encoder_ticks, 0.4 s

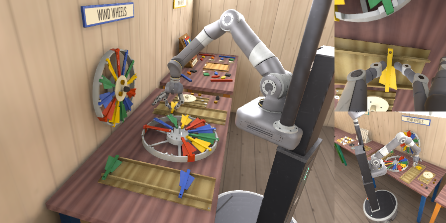R joints 12 47 23 95 -37 48 -24, 653 50 851, 3 2 -100, 83 55 4, 19, tips 0 -22 175, 30 125 157, 0 20 178, -30 124 157. Torso joints 769. Base. Camera -291 1059 1520, 63 -63 -46, -70 -71 2
2190,2588,2310,3124,1629,2593,1773,19,0,-22,175,30,125,157,0,20,178,-30,124,157,769,0,0,2048

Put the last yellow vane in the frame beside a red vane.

2185,2592,2307,3126,1628,2585,1781,19,0,-22,175,30,125,157,0,20,178,-30,124,158,769,0,0,2048
